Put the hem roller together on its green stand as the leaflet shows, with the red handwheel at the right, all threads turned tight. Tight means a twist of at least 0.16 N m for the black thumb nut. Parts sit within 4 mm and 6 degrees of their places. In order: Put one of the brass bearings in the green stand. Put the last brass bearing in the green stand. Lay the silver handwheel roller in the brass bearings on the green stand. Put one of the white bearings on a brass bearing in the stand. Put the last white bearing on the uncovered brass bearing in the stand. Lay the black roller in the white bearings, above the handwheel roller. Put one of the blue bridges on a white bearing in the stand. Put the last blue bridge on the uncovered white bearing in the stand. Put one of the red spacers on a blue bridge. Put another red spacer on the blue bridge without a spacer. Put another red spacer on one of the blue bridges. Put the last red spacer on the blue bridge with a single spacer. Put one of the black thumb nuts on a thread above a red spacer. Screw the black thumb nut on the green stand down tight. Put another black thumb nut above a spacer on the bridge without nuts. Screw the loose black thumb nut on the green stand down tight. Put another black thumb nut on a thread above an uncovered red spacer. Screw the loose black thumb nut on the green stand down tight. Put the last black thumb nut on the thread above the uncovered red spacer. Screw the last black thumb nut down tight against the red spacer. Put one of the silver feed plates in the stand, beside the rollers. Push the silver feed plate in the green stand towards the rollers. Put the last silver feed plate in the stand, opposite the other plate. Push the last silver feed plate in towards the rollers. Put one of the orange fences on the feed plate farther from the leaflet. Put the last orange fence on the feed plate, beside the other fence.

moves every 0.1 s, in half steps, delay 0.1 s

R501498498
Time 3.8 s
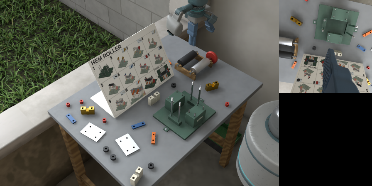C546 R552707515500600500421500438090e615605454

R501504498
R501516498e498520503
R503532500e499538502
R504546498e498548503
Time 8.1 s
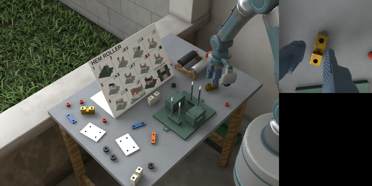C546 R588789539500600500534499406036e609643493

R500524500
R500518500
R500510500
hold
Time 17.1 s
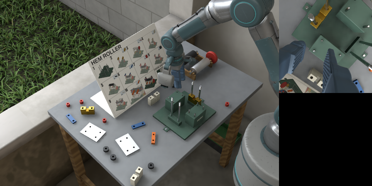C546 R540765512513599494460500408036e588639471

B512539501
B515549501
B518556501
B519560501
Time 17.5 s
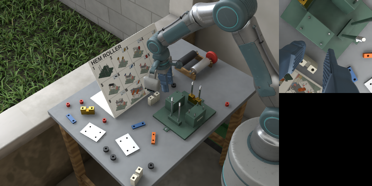C546 R523765505513599494460500408036e573639466

B519561501
B518558501
B516551501
B512541501
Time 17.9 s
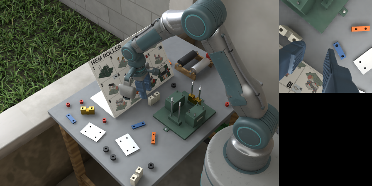C546 R498765496513599494460500408036e549639457

B508528501
B504514501
hold
hold
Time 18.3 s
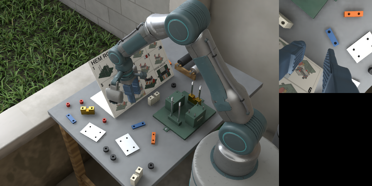C546 R489765492514599494460500408036e537639451

hold
hold
R475502483498492496500
R447508469498484494500
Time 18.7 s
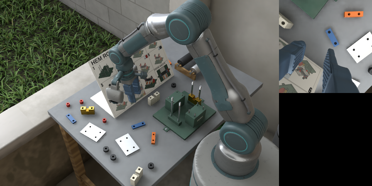C546 R489765492514599494461500408036e537639451

R415516462498476490500
R396518466498470488500
R384522480496468489500
R386524498498468490500
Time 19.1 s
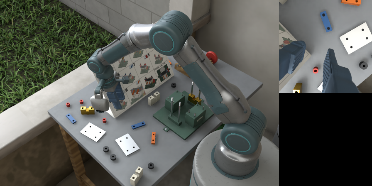C546 R470768485522597495478500402036e524647450

R393526517498472490500
R401524531499478492500
R413526543500486496500
R424526550
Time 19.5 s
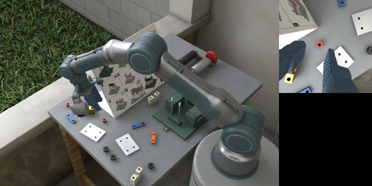C546 R447774489530595499497500400036e507667452

R439524552
R455524549
R473524539
R485522526
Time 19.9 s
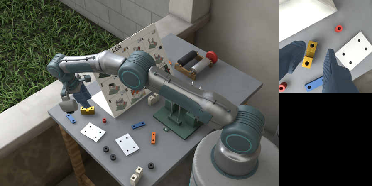C546 R435780499530595499498499400036e498690457

R494512512
hold
hold
hold
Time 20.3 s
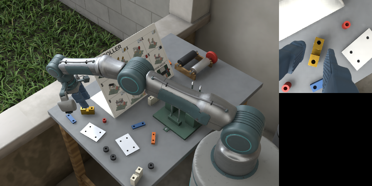C546 R433782501530595499498500400036e496698459

R504518504
R502536508
R504542508
R504534504
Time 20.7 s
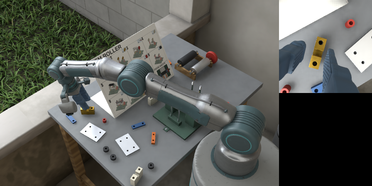C546 R433787502530595499498500400036e496702460

R506524502
R504516502
R504508502
R504504502
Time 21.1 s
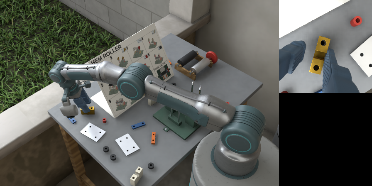C546 R433793503530595499498500400036e495706461

R504500500
hold
R504496498502500502464
hold
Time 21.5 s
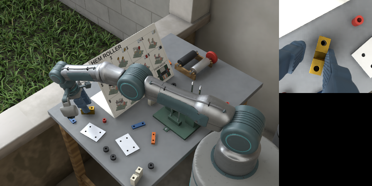C546 R433793503530595499498500400036e495707461

R504496498500500500500
R504498500
hold
hold
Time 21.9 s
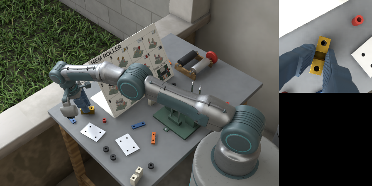C546 R433793503529596500498500400019e495707461

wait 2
R508462498
R514422492
R528386479
R549378465
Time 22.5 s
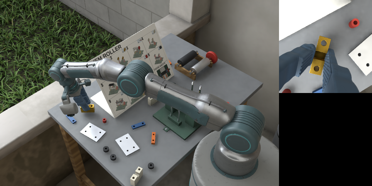C546 R433787503529596500498500400019e496700460

R571386456
R589402450500502500500
R603420448500512498500
R613430449498522498500
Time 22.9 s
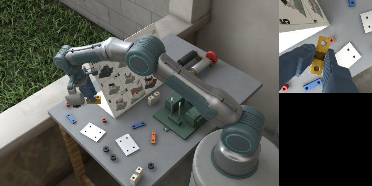C546 R447765494529596500498501400019e507668454

R622442455498530498500
R627450459498534498500
R630456465498536498500
R633462471498536498500
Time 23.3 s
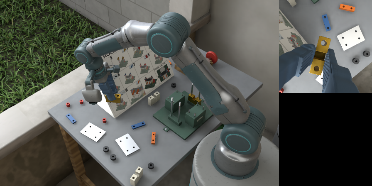C546 R471754485528596494479500402019e525645448

R636468479499536498500
R638474488499536498500
R638478497500536500500
R638482506500534500500
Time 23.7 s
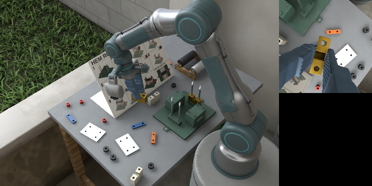C546 R499748480526596487454500411019e545631443

R634488513499534498500
R624496519499532498500
R597506521499526498500
R567512516500518497500
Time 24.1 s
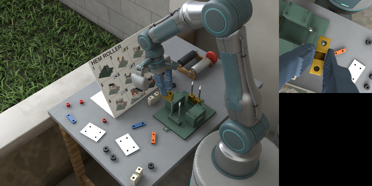C546 R526746482520596480434498425019e562625440

R534508509
hold
hold
hold
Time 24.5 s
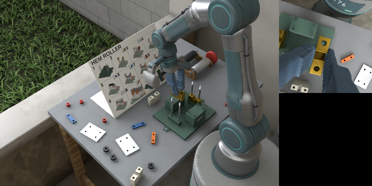C546 R535748485520596478428499430019e565624441

R500496500500502500500
hold
R500500500
R499504501
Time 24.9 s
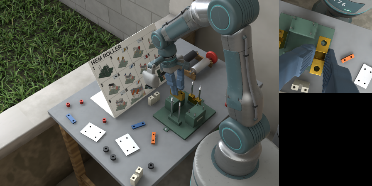C546 R535748485520596478428499431019e565625441

R497510503500502500500
R499516501
R500516500
R501512499
